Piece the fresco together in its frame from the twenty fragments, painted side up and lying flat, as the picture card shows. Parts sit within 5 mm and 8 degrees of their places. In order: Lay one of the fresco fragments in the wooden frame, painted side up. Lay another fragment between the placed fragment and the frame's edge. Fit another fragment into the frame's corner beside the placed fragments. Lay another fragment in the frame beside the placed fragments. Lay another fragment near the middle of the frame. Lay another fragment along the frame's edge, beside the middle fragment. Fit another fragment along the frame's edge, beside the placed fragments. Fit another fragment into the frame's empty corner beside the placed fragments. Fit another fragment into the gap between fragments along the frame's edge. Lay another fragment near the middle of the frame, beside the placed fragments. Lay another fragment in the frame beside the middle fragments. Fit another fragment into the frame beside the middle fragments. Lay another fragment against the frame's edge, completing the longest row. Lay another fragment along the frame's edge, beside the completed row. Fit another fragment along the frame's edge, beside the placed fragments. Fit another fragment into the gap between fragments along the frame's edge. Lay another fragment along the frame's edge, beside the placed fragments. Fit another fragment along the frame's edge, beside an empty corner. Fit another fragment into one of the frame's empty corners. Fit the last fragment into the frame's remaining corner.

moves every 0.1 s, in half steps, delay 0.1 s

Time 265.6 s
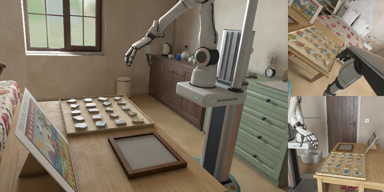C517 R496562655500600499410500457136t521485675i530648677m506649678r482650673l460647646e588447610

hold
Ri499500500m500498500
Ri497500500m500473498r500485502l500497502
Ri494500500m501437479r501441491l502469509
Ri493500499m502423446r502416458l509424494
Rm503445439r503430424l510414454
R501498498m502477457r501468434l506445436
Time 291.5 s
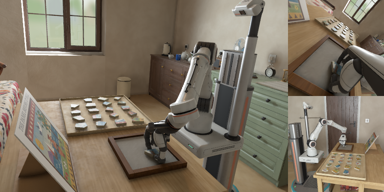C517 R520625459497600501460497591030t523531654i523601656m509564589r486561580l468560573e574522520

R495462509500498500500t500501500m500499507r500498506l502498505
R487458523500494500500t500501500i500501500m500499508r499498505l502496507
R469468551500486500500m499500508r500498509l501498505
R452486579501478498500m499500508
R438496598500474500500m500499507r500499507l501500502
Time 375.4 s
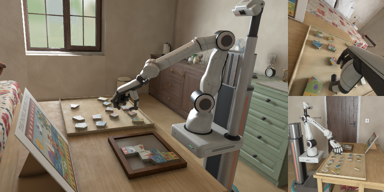C517 R480615561499600499400499510029t523531655i523602657m509562606r486557594l470555584e609508568

R498500554502486501500
R498502554502486501500
R500506552502484501500
R500510554500484500500
R499510556499484502500
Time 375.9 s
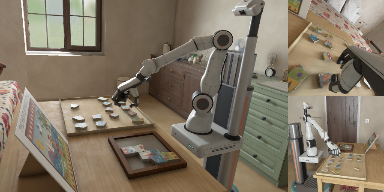C517 R480616576498600499400498495029t523531655i523602657m509562606r486557594l470555584e606508564

R499512556501484503500
R499516556502482501500
R500516552502484501500
R501512538502490501500
R502506520500494500500
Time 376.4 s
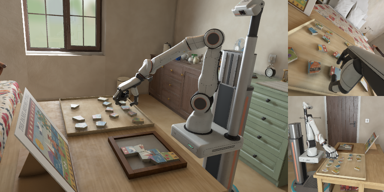C517 R479620590497600499402497480029t523531655i523602657m509562606r486557594l470555584e596507565

R500502506
hold
hold
hold
hold
hold
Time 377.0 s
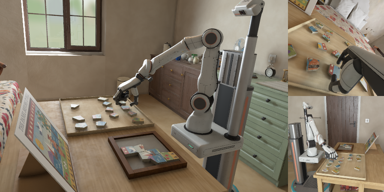C517 R479621592497600499402497478029t523531655i523602657m509562606r486557594l470555584e594507566

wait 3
R501500498
hold
R501500498
hold
hold
R499502502
R499506502502500501500
R499510502
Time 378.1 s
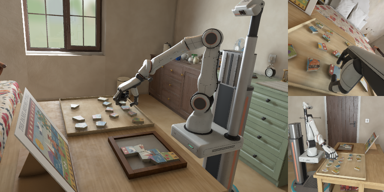C517 R479621592497600499402497478029t523531655i523602657m509562606r486557594l470555584e594507566

R500514500
R500512500
R502510501
hold
hold
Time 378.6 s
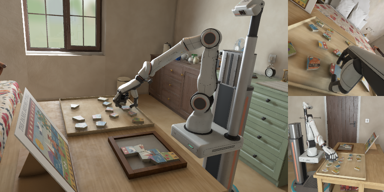C517 R479624592497600499402497478029t523531655i523602657m509562606r486557594l470555584e592507567

hold
R500500500t500505499i500495499
R500502500
Ri501496500
Ri500498499m500500499
R500498500t501507498i501494498m500500496r500501497l500501498
R500494500t501511497i501490496m500499495r500500496l501500496
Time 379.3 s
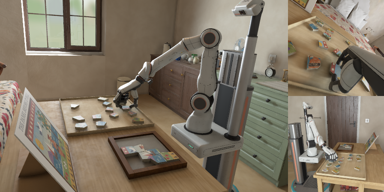C517 R479625592497600500402497478026t523534655i523599657m509562605r486557593l470555584e592507567

R500486500t501513496i502489496m500500495r500500496l501501496
R500478500m500500495r500500496l501501496
R500474500m500500495r500500496l501501496
R501474498m500500496r500501496
R500476500m500500496r499501496l500501497
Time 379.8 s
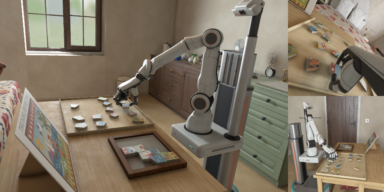C517 R479620592497600500402497478025t524534655i524600657m509562597r486557587l470557578e594507566

R500484500m500500496r499501496l500501497
R500492500m500500496r499501496l500501497
Rm500501496r500501497l500501497
hold
Rm500502498r500502498l500501498
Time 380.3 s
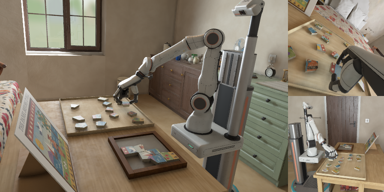C517 R479617592497600499402497478026t524534655i524600657m509562590r486559581l469559573e596507565

R501498498
R501494490500502500500
R501490477500506500500
R502490459500514500500
R503490442500518500500
R503488436500518500500
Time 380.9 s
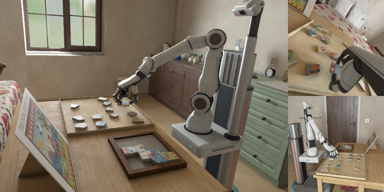C517 R479616587497600499401497484027t524534655i524600657m509564589r486560580l469559572e600507564

R503492438500518500500
R503496442500518500500
R504498447498516499500
R502496448498514499500
R502498448498516499500
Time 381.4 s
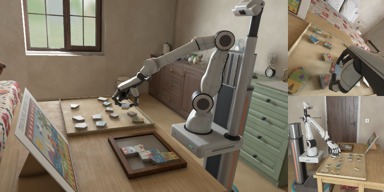C517 R480614571498600500400498501027t524534655i524600657m509564589r486560580l469559572e609508565

R504500447498516499500
R505500445500516500500
R503498444500516500500
R503498444498518499500
R505498439498520499500
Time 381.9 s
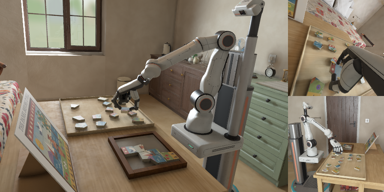C517 R481614556498600501401498516027t524534655i524600657m509564589r486560580l469559572e610508569

R506498420500524500500
R507500404500528500500
R507500389498532499500
R511500378499536497500
R515500373499538497500
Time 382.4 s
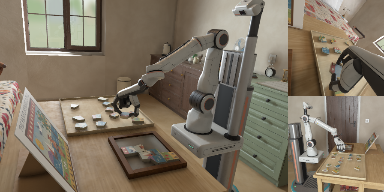C517 R484614533497600501408497540027t524534655i524600657m509564589r486560580l469559572e600507571

R515500373499538497500
R517500371497538497500
R520500370497538495500
R520502374497538495500
R520502374497538497500
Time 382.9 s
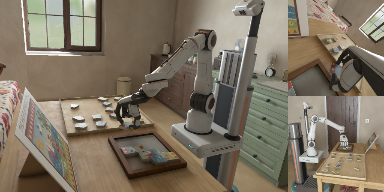C517 R489614498497600502429497570027t524534655i524600657m509564589r486560580l469559572e579509550

R522502375499538497500
R522502375497538495500
R522506381497536495500
R521510391497532497500
R520514410497528497500
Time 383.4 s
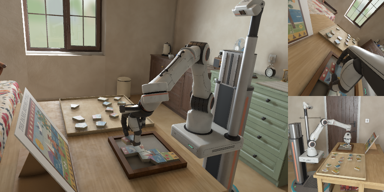C517 R495614463498600504459496591026t524534655i524600657m509564589r486560580l469559572e565525520

R515514431497522497500
R509510457497512497500
R505504478497506497500
hold
hold
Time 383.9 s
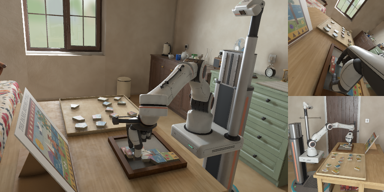C517 R499617447499600504476496597026t524534655i524600657m509564589r486560580l469559572e560541505

R499498502
hold
hold
hold
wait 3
R501496504
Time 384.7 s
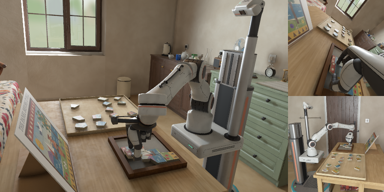C517 R499617446500600503476497597026t524534655i524600657m509564589r486560580l469559572e560541505

hold
R501496504
hold
hold
R501500504
R501502504499502502500
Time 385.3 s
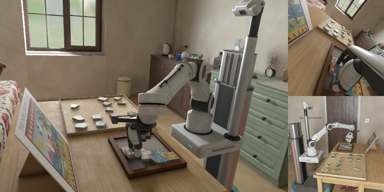C517 R499617447500600503476497597026t524534655i524600657m509564589r486560580l469559572e560540506

R501506504
R501508503
R501508503
R501508503
R503506505
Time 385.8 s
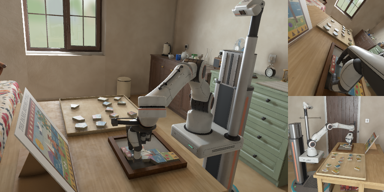C517 R499620447500600503477497597026t524534655i524600657m509564589r486560580l469559572e560540506

R504504508
R503504505
R501506503
R502506501504500501500
R503502499508500502500
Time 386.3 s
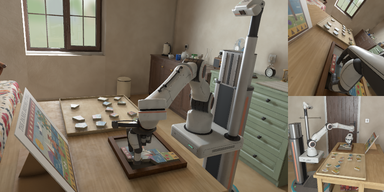C517 R499622448499600504477496597026t524534655i524600657m509564589r486560580l469559572e560541505

R503502497510500501500
R501502498508500500500
R500500500506500502500
hold
hold
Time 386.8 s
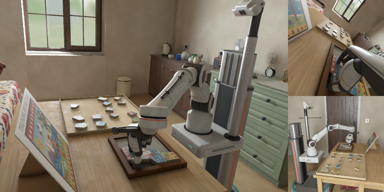C517 R499623447498599510477490597026t524534655i524600657m509564589r486560580l469559572e559545502

R501498503
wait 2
Rt501506498i501494498
R501496503t500499500i500499500
Ri500501500
R501494503t500498500i500502500
R501490503t500498500m500500501r500500501l500500501
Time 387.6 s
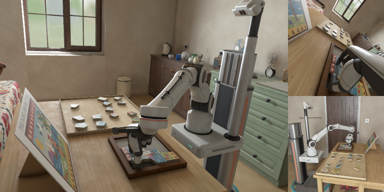C517 R500623447498599510477490597027t524533655i524600657m509564589r486560580l469559572e559545502

R501486503m500499507r500497504l500499502
R499480502m500497510r500498509l501497508
R499474502m500498511r500499506l501498505
R501478503m500500508r500499504l501498507
R501488503m500501506r500500503l501499506
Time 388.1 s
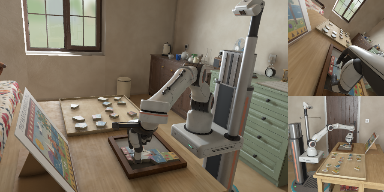C517 R499618447498599510477490597029t524531655i524601657m509561601r486558587l469557578e560544502

hold
Rr500500503
Rr500500503
Rr500500503
hold
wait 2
